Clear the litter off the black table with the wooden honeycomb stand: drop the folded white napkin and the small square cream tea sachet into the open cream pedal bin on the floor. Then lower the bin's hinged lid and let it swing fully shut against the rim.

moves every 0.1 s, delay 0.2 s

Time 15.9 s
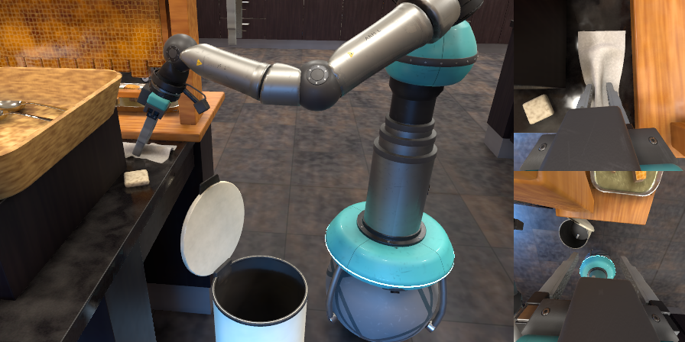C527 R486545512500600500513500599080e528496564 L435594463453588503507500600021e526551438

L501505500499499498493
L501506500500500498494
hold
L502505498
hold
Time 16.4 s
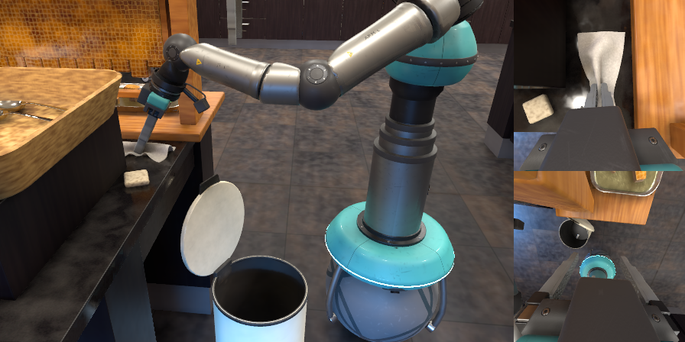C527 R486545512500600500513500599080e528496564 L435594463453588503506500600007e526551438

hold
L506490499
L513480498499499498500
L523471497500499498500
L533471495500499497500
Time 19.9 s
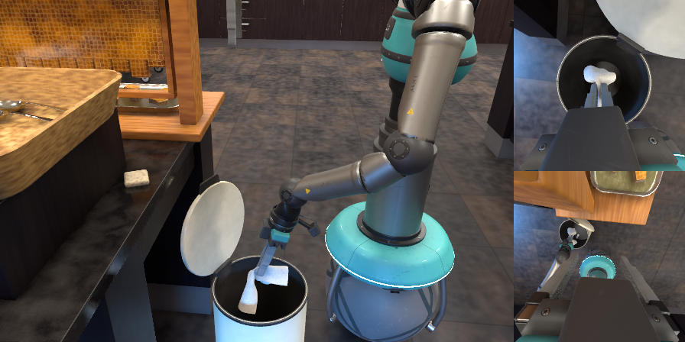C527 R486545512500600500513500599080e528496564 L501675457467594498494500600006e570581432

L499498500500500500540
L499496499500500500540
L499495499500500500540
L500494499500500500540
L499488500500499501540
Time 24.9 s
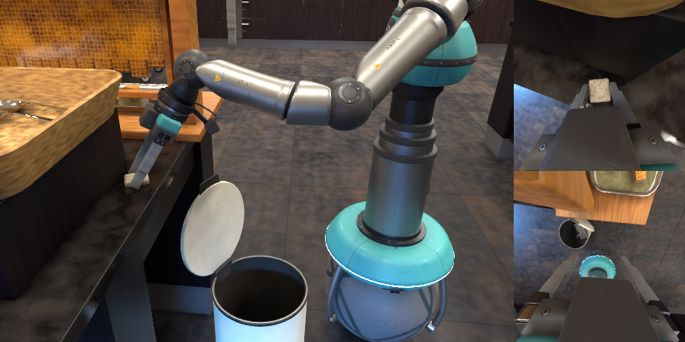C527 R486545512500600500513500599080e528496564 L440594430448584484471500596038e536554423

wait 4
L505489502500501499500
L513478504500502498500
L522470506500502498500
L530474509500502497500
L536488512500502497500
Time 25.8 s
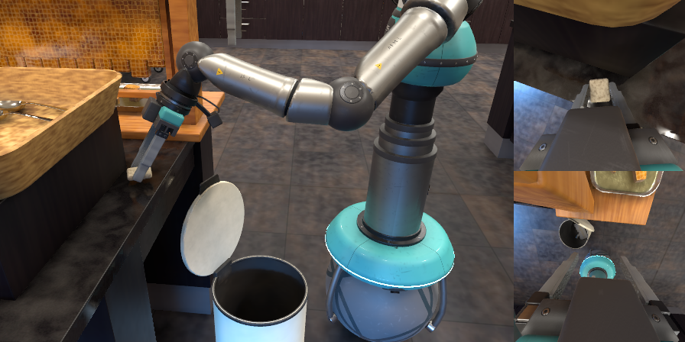C527 R486545512500600500513500599080e528496564 L445586431449585485473501596038e538553420

L540505515500503497500
L540522516500503497500
L537533515500503496500
L533541515500503496500
L529544515500503497500
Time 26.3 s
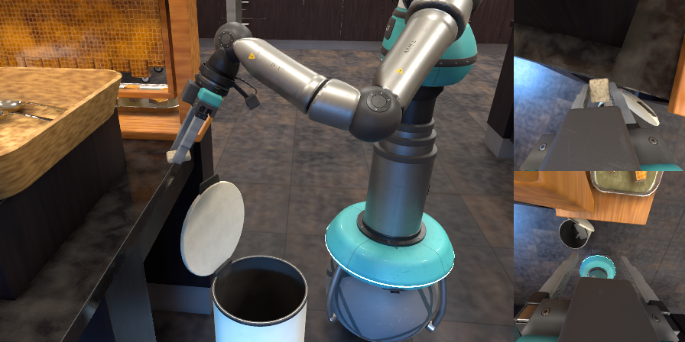C527 R486545512500600500513500599080e528496564 L464589438452587487477502597038e550558413

L526546514500503497500
L524548514500503497500
L522549513501502497500
L521548512501502497500
L520549512500503497500e513511506
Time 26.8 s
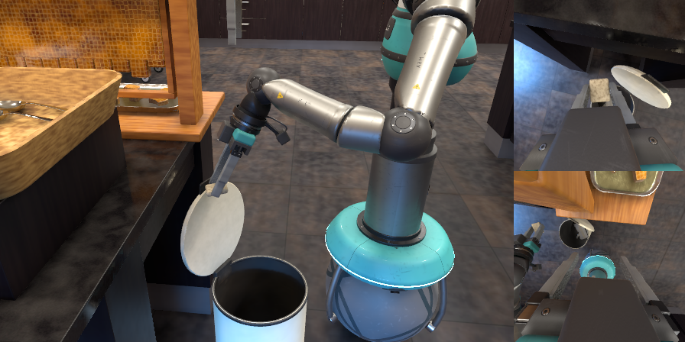C527 R486545512500600500513500599080e528496564 L480616446457590490483503599038e562566414

L519550512500503497500
L518549512501503497500
L519550511501502497500
L518550511500502498500
L518550511500503498500
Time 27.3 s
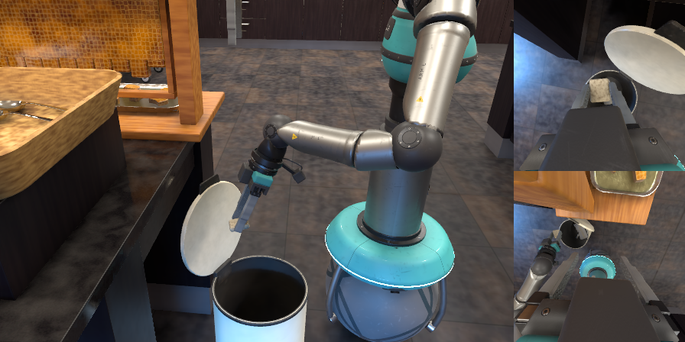C527 R486545512500600500513500599080e528496564 L490643453462592493488503599038e568573419

L516550510501503498500
L515549509501502497500
L511541507500502498500
L506530504500501499500
L503516502500501499500
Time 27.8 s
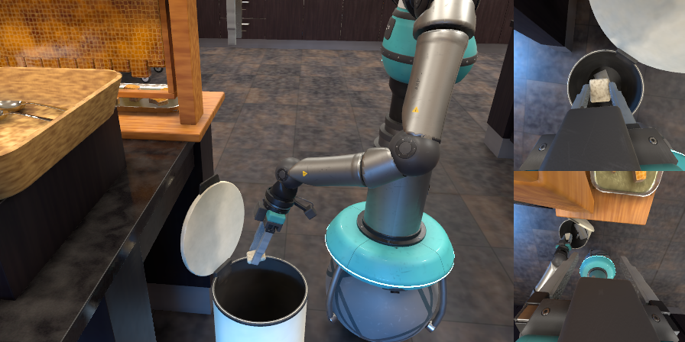C527 R486545512500600500513500599080e528496564 L498668458466594495493503600038e570580430

L501505501
hold
hold
L500497500500500500530
L500495500
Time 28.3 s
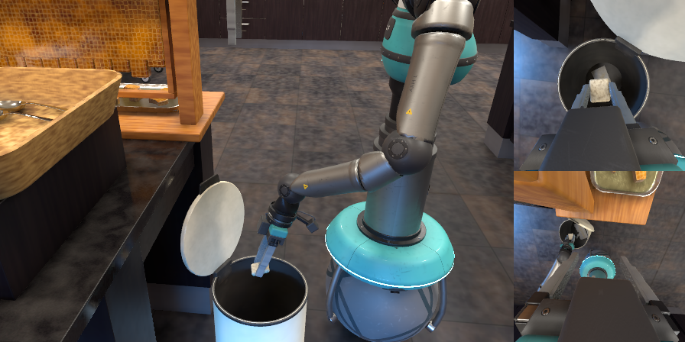C527 R486545512500600500513500599080e528496564 L500674458467594495494503600038e569581432

L500494501
L499493501
L499487501
L499480504498501500500
L497468513497502500500e497496493
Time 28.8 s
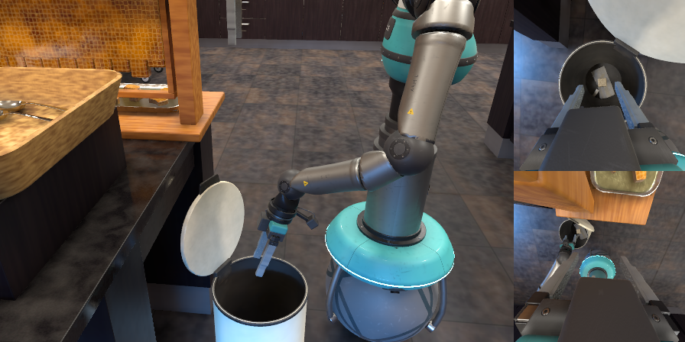C527 R486545512500600500513500599080e528496564 L499670459467594495494503600068e570580430

L494458522496503500500
L492456528496503500500
L491458533496502500460
L490461535496502500460
L488462537497502500460
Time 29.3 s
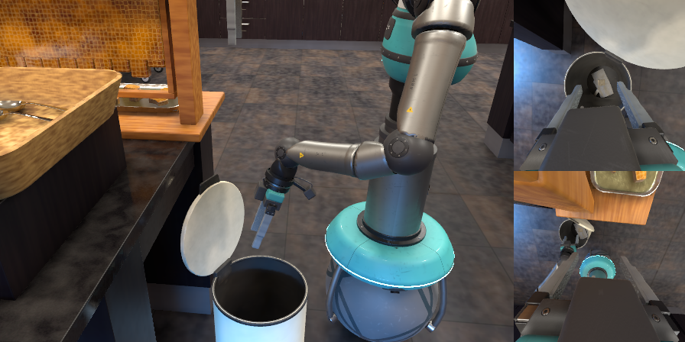C527 R486545512500600500513500599080e528496564 L497651469466594491498509600068e566580431

L486464537497502500462
L483467537496502500500
L477469538496502501500
L473474536496502501500
L474482528
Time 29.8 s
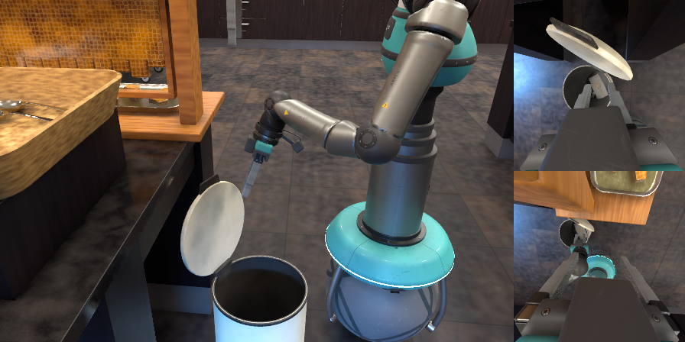C527 R486545512500600500513500599080e528496564 L489631489465592486502515599023e553579448

L478489520498501501500
L487495510
hold
hold
L500500500
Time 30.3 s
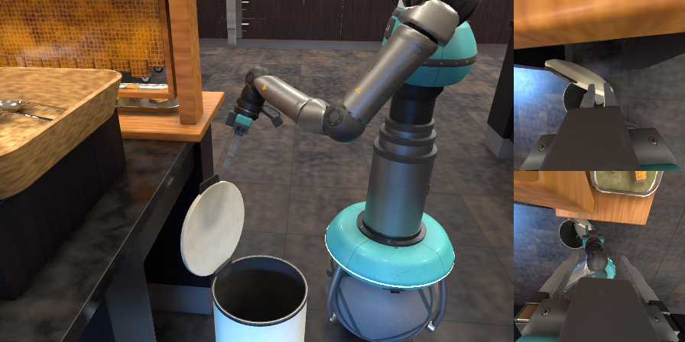C527 R486545513500600500513500599080e528496564 L479623501463591483504520598017e544575459

L499502500
L491510498
L482520497500501501500
L479528495
L481530494500501501500
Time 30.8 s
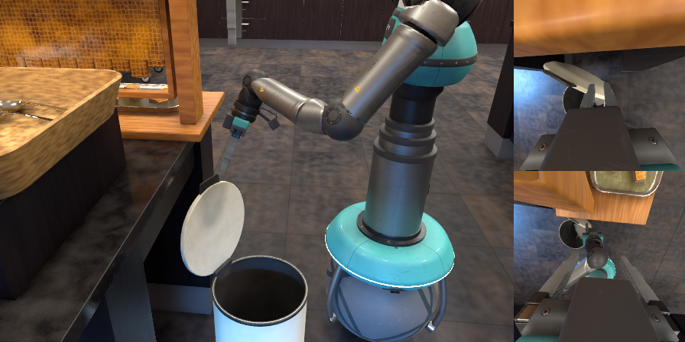C527 R486545512500600500513500599080e528496564 L473630500462591483504520598017e543575460

L485526494
L493521494500501501500
L505511490e505503488
L518502486
L526498483
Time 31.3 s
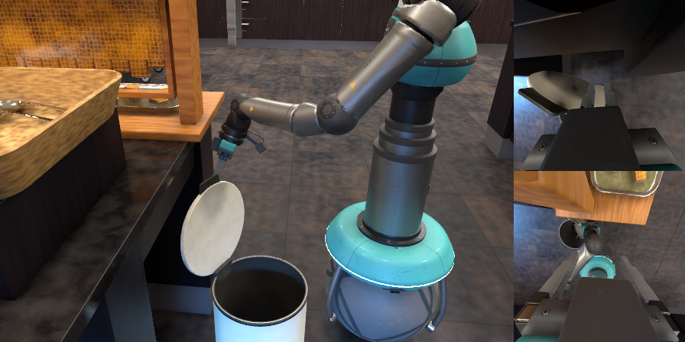C527 R486545513500600500513500599080e528496564 L469640496461591483505520598017e542574461

L530498482
L530500481
L530502480
L530504480
L530507481
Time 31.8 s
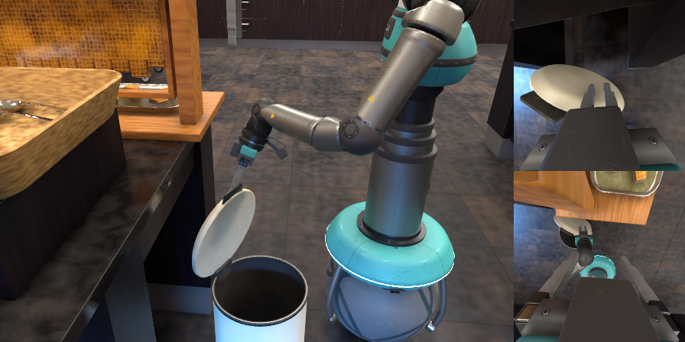C527 R486545512500600500513500599080e528496564 L486640485461591484505520598016e554579446

L529510481
L527511482500501500500
L524512484
L520511487
L512507492
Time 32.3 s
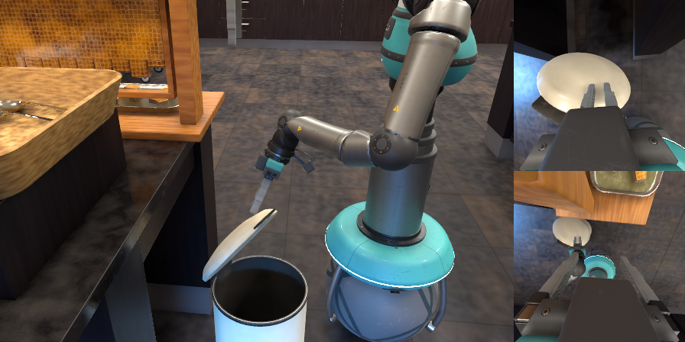C527 R486545512500600500513500599080e528496564 L499644477461591484506519598017e566580434

hold
hold
hold
L500499501
L502491501
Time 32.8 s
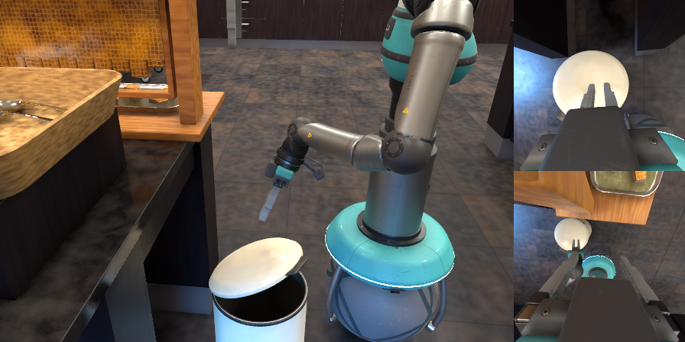C527 R486545512500600500513500599080e528496564 L502646474461591484506519598017e569580432

L504480502500500500540e497497494
L506470502500500500540
L507464503500500500540
L508462504500500499540
L507463504500500499540
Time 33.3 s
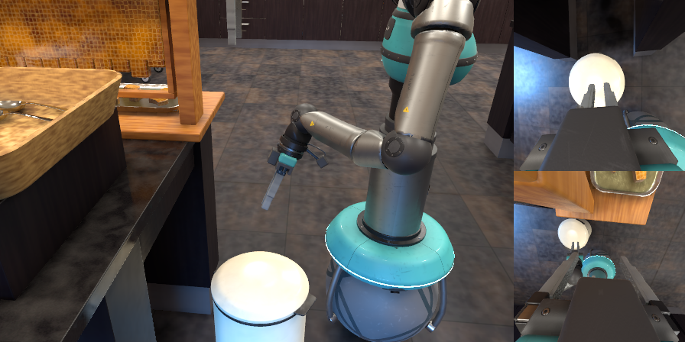C527 R486545512500600500513500599080e528496564 L505634475461591485506519598017e568579429

L505470503499500500540
L504479501499500500540
L502489501500500500540
L501497500500500500532
hold
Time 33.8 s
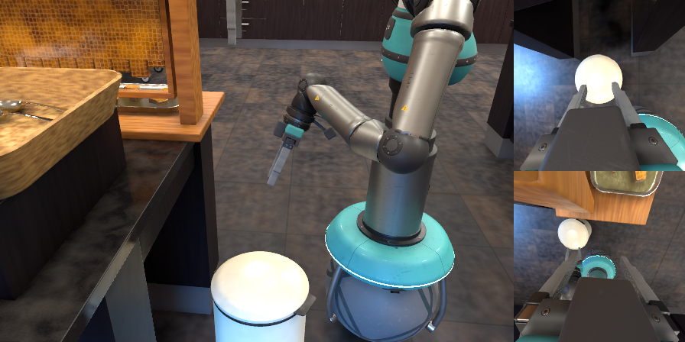C527 R486545512500600500513500599080e528496564 L508620477461591484506519598057e566578429

hold
hold
hold
hold
hold
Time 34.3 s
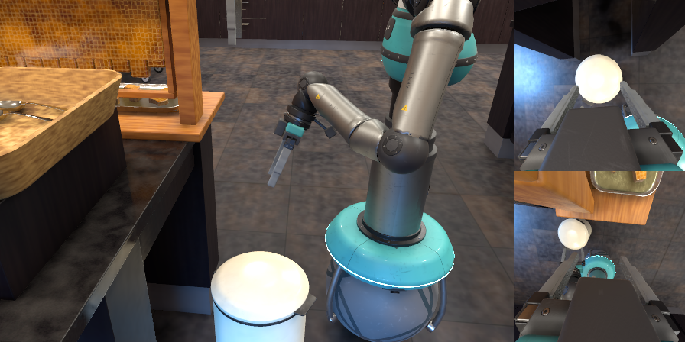C527 R486545512500600500513500599080e528496564 L508620477461591484506520598080e566578429

hold
hold
hold
hold
hold
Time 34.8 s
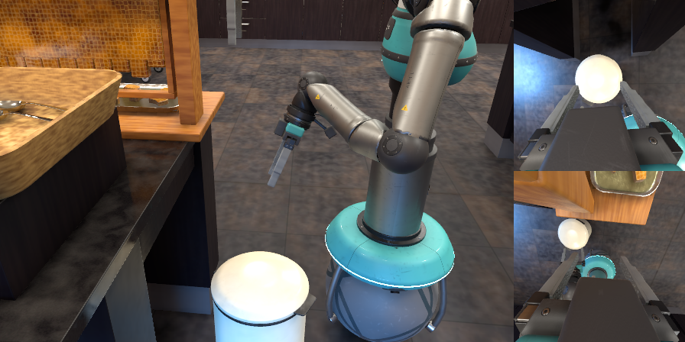C527 R486545512500600500513500599080e528496564 L508620477461591484506520598080e566578429

done
